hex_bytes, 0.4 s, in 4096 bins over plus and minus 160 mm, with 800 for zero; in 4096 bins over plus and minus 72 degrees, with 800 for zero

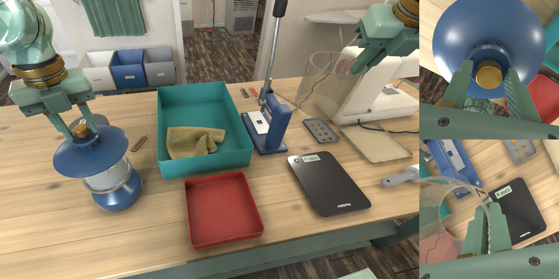R 319 190 396, 4 92 40, 100 -1 -8, 5. L -277 287 307, 0 100 0, 86 0 51, 38. Base. Head -14 46. Camera 554, 0 72 70, 100 0 0

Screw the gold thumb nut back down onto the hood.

800800800800800800FFF8008047FB8017FD2B5A6E800800800800800
